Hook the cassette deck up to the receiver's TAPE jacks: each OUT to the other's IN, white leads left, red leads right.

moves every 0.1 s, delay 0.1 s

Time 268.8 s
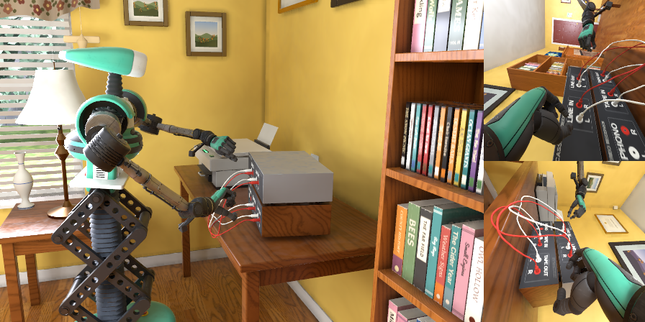C513 R501622600584545532490455589026t516519606i516575608m507543574r490540566l479539559e414555525 L499601690579559482488543590005t516469623i516441624m506457573r490460565l479461559e393572771

L515509490497502498500i499494501m500500501
L514508494
L513507496499500499500
L511506498499500499500t500501500
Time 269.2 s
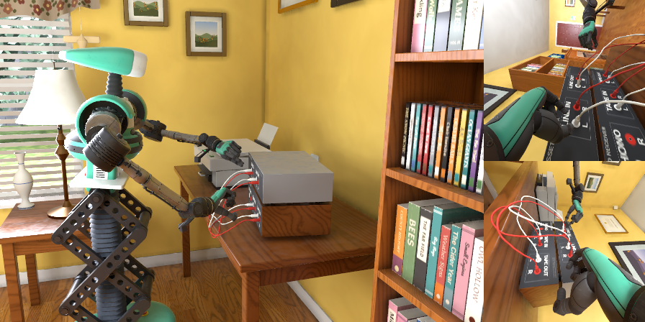C513 R501622600584545532490455589026t516519606i516575608m507543574r490540566l479539559e414555525 L505604687579558480490545589012t515472625i515434625m506456574r490460566l479461560e397579767

L508505499
L505504500
L503502499
hold
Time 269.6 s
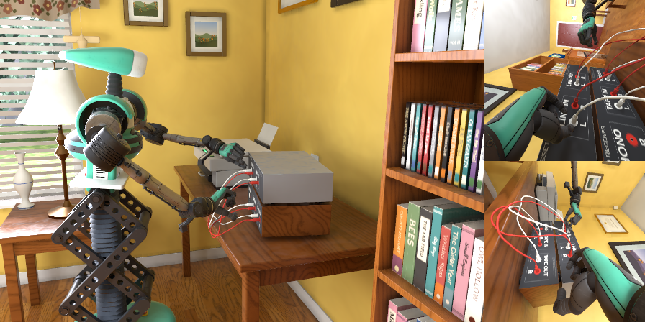C513 R501622600584545532490455589026t516519606i516575608m507543574r490540566l479539559e414555525 L507606686579557480490545589012t515473625i515434625m506456574r490460566l479461560e399582765

L501500500
hold
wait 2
L501502499
L503504497
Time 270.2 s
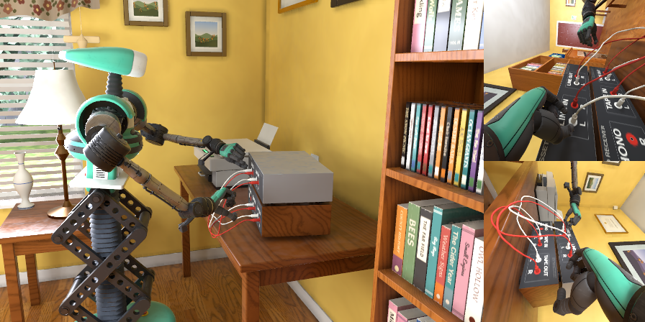C513 R501622600584545532490455589026t516519606i516575608m507543574r490540566l479539559e414555525 L508606686579557480490545589012t515473625i515434625m506456574r490460566l479461560e399582765

L504506496
L505506495
L504506496
L503504497
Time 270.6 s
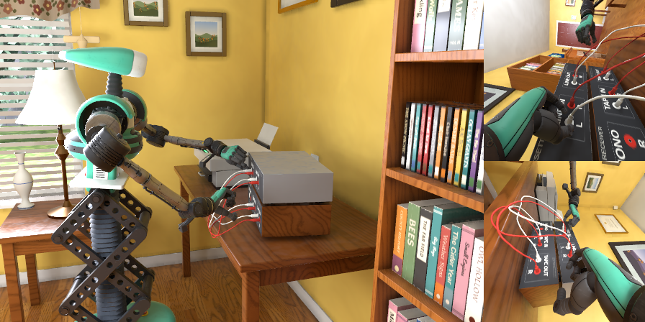C513 R501622600583545532490455589026t516519606i516575608m507543574r490540566l479539559e414555525 L509609684579557480490545589012t515473625i515434625m506456574r490460566l479461560e401584763

L502502499
hold
L500500500
hold
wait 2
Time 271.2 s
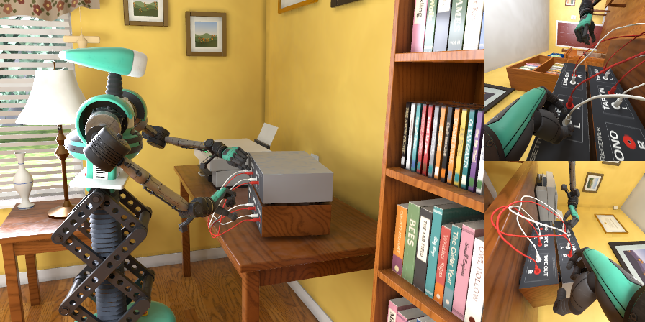C513 R501622600584545532490455589026t516519606i516575608m507543574r490540566l479539559e414555525 L510609684579557480490545589012t515473625i515434625m506456574r490460566l479461560e401585762

L499500499t500494500i500505500
L498500499
Lt500494500i501505500
Lt500500499i501505500
Li501505500
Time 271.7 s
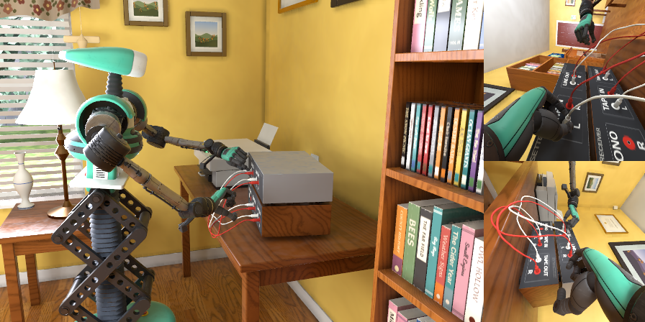C513 R501622600584545532490455589026t516519606i516575608m507543574r490540566l479539559e414555525 L509609684579557480490545589005t515468625i516440626m506457574r490460566l479461560e401585763

Li500505500
Lt500501500i500505500
Li500506500
Lt501486496i502515494m500500499r500500499l500500499
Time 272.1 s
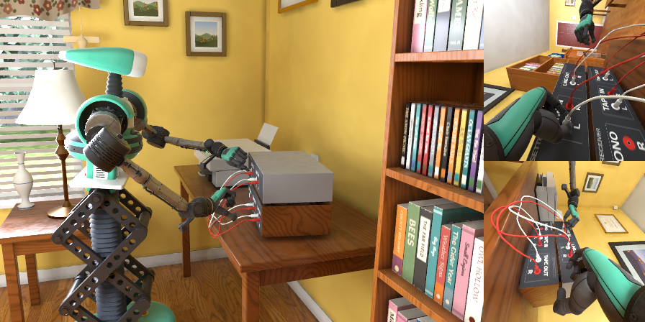C513 R501622600584545532490455589026t516519606i516575608m507543574r490540566l479539559e414555525 L509609684579557480490545589004t515470624i516446626m506457574r490460566l479461560e401585763

Lt503470488i506528484m500500497r500500497l500500497
L502501501t506459479i509537474l501500497
L502500502t506461480m500500497r500500497
L504500503t506461479m500500497r500500497l501499498
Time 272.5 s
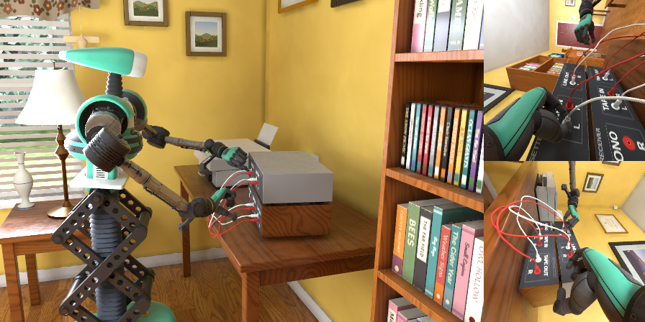C513 R501622600584545532490455589026t516519606i516575608m507543574r490540566l479539559e414555525 L509609684579557479490545589000t515467623i517447625m506456571r490460563l479461557e401585762

L506501503t506461480m500500497l501500498
L507501503m500500497r500500497l500500498
L509501504m500500497l500500498
L511501504t505462480m500500497r500499497l500500498
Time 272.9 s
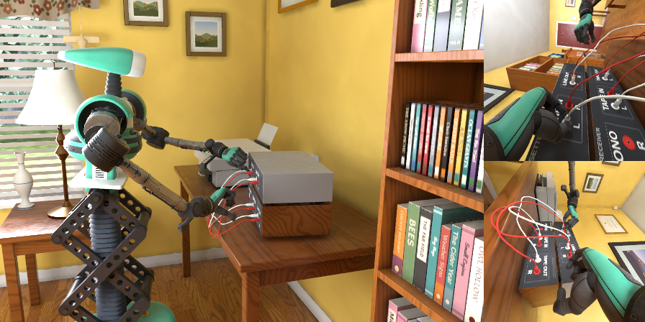C513 R501622600584544532490455589026t516519606i516575608m507543574r490540566l479539559e414555525 L510610684579558479490545589000t516466623i517447625m506456567r490460560l479460554e401586761

L512501504
L512501504500499499500i508538475m500500497l500499498
L511501504
L509501503m500499498r499499499
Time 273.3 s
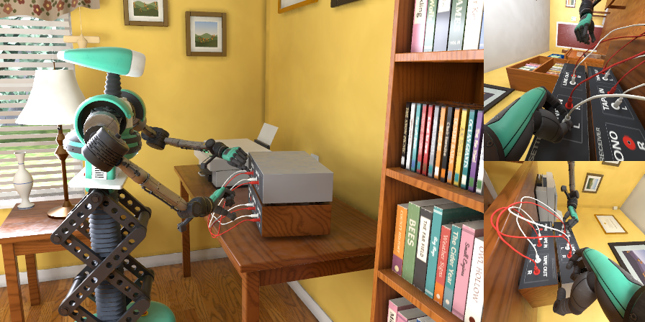C513 R500621600584544532490455589026t516519606i516575608m507543574r490540566l479539559e414555525 L510609684579557479491546588000t516466623i517446625m506456564r490459557l478459552e402587761

L506500502
L503500501
L501499500r500499499l500499499
L501499500
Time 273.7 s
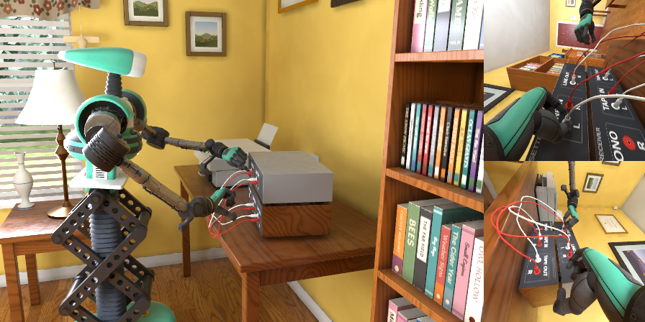C513 R501622600584545532490455589026t516519606i516575608m507543574r490540566l479539559e414555525 L510609684579557479490546588000t515466623i517446625m506455563r490458556l478459551e401585762

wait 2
L502499500t505465483i507533480r500499500
Lt504470487i504524488
Lt501492500i501500500m500500502r500500501l500500501
Lt500520504i498469503m500503504r500501502l501501503
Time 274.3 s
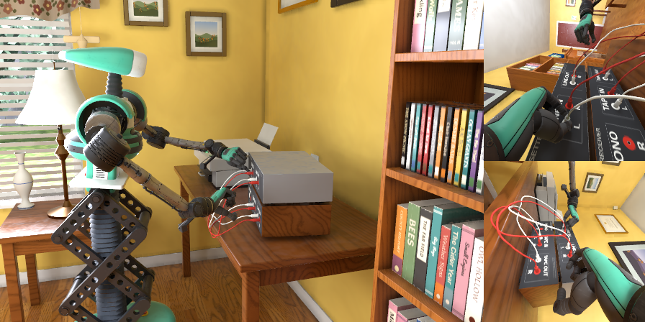C513 R501622600584545532490455589026t516519606i516575608m507543574r490540566l479539559e414555525 L510609684579557479490546588001t515466624i517445626m506455564r490457556l478458551e401585762

Lt498540501i498453499m500501505r500502506
Lt500540499i499462499m500500508r500502508l501502506
Lt501525496i500476495m500500506l500501506
Lt501513497m500500505r500500504l500501504
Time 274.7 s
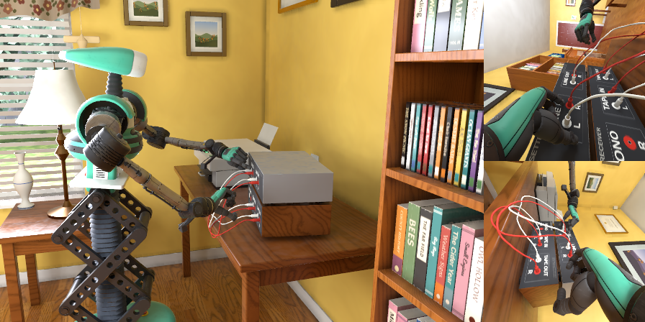C513 R501622600583545532490455589026t516519606i516575608m507543574r490540566l479539559e414555525 L510609684579557479490546588062t515506625i515400625m506457572r490460564l479461557e401585762

L499499500r500500502l500500502
hold
hold
hold
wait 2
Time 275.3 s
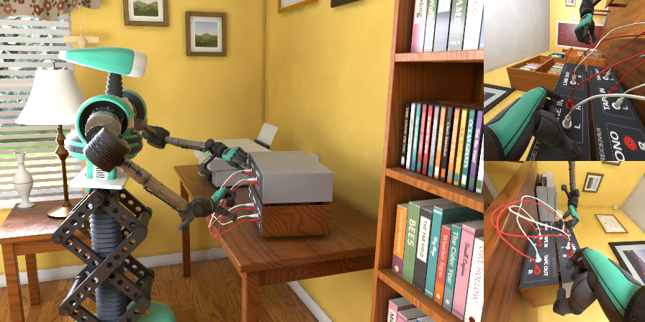C513 R501622600584545532490455589026t516519606i516575608m507543574r490540566l479539559e414555525 L510609684580557479490546588072t515512623i515394623m506457574r490460566l479461559e401585762

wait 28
L497497501
L494493503
L489486507
L484482512
L478479521
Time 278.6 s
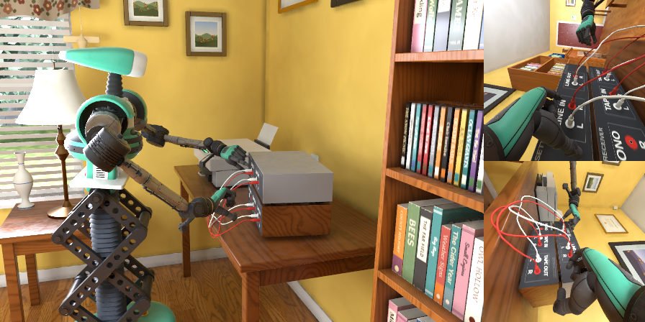C513 R501622600583545532490455589026t516519606i516575608m507543574r490540566l479539559e414555525 L507605686580557479490546588072t515512623i515394623m506457574r490460566l479461559e398581766

L474479528
L472482534
L473485536
L476489532500501500500
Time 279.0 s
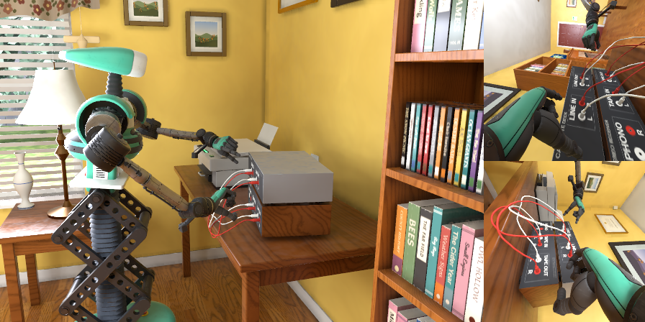C513 R501622600583545532490455589026t516519606i516575608m507543574r490540566l479539559e414555525 L495597700579557480490546588072t515512623i515394623m506457574r490460566l479461559e383573773

L482491525
L488494517
L493496511
L497498506
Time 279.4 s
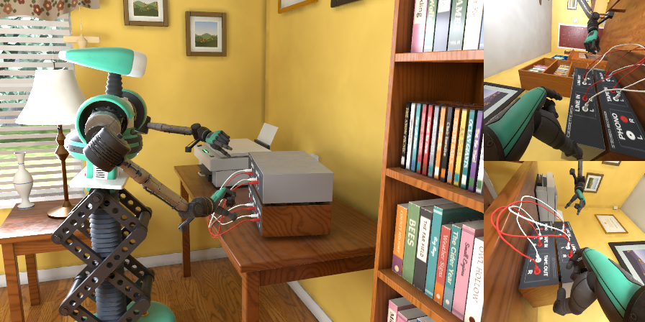C513 R501622600584545532490455589026t516519606i516575608m507543574r490540566l479539559e414555525 L490594707579557479490546588072t515512623i515394623m506457574r490460566l479461559e375569774

hold
L499500501
hold
hold
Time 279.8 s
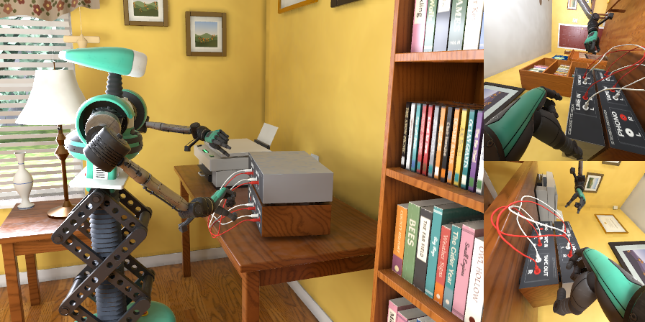C513 R501622600583545532490455589026t516519606i516575608m507543574r490540566l479539559e414555525 L489594709579557479490546588072t515512623i515394623m506457574r490460566l479461559e374568774

L500499500
hold
hold
hold
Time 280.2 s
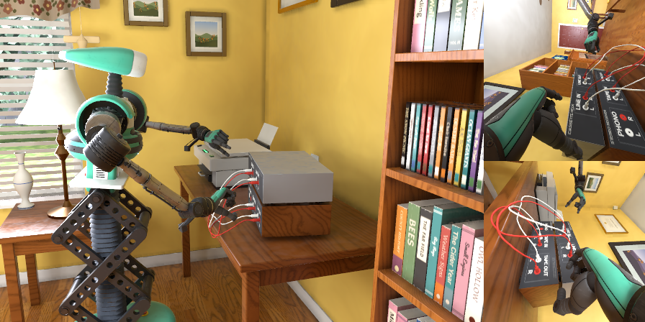C513 R501622600584545532490455589026t516519606i516575608m507543574r490540566l479539559e414555525 L489594709579557479490546588072t515512623i515394623m506457574r490460566l479461559e374568774

hold
hold
hold
hold
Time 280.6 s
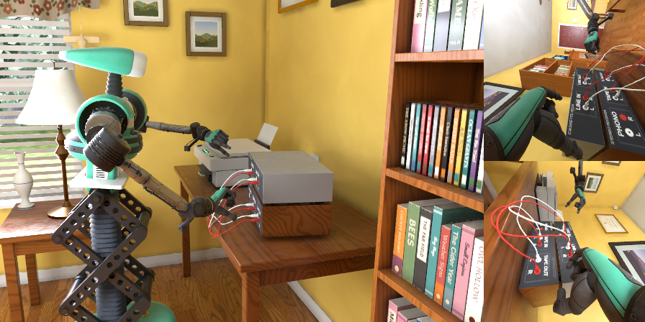C513 R501622600584545532490455589026t516519606i516575608m507543574r490540566l479539559e414555525 L489594709579557479490546588072t515512623i515394623m506457574r490460566l479461559e374568774

hold
hold
hold
hold
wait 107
done
